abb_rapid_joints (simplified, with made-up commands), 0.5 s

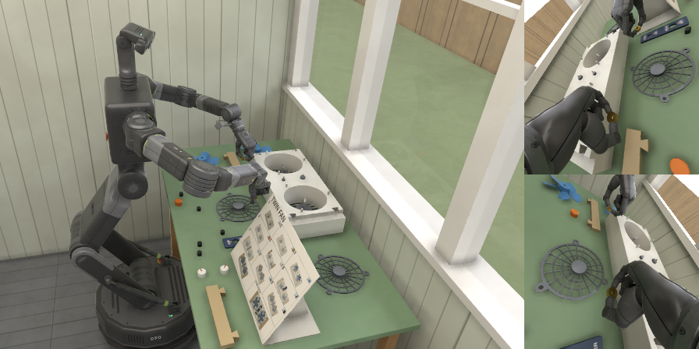R joints 88 65 -110 104 103 -35 -32, 435 -247 911, -1 0 -100, 50 86 -1, 8, tips 18 30 106, 18 63 108, 6 44 68, -10 42 60, -22 40 54. L joints 59 35 -69 100 63 -59 4, 468 46 922, -1 0 -100, -55 83 0, 8, tips 17 -30 106, 18 -63 108, 6 -44 66, -10 -42 59, -22 -40 54. Torso joints 354. Base. Camera -34 -1679 2006, 27 80 -54, 96 -28 6
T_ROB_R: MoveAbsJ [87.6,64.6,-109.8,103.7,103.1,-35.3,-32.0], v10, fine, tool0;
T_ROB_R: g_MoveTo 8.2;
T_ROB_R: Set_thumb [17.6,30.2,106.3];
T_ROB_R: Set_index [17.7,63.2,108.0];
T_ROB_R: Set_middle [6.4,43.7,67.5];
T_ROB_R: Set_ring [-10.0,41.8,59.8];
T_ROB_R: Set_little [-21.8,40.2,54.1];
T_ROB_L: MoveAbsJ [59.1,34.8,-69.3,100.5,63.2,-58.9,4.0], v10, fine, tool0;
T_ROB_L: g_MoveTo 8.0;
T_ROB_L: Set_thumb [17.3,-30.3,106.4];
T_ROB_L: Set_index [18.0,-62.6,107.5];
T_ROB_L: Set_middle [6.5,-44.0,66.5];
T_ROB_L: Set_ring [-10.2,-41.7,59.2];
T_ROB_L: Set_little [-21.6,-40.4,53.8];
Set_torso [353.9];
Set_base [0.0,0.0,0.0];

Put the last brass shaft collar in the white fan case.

T_ROB_R: MoveAbsJ [92.5,49.6,-112.4,83.9,92.0,-32.4,2.1], v300, fine, tool0;
T_ROB_R: g_MoveTo 0.0;
T_ROB_R: Set_thumb [17.7,33.2,105.3];
T_ROB_R: Set_index [18.7,58.0,105.8];
T_ROB_R: Set_middle [6.4,44.7,65.3];
T_ROB_R: Set_ring [-10.0,41.8,57.8];
T_ROB_R: Set_little [-20.8,41.2,53.1];
T_ROB_L: MoveAbsJ [66.0,17.9,-68.4,72.5,47.2,-61.3,27.8], v300, fine, tool0;
T_ROB_L: g_MoveTo 0.0;
T_ROB_L: Set_thumb [17.4,-33.3,105.3];
T_ROB_L: Set_index [18.7,-57.9,105.8];
T_ROB_L: Set_middle [6.5,-44.0,66.1];
T_ROB_L: Set_ring [-10.2,-42.7,57.2];
T_ROB_L: Set_little [-21.4,-41.1,53.1];
Set_base [0.1,0.0,0.0];
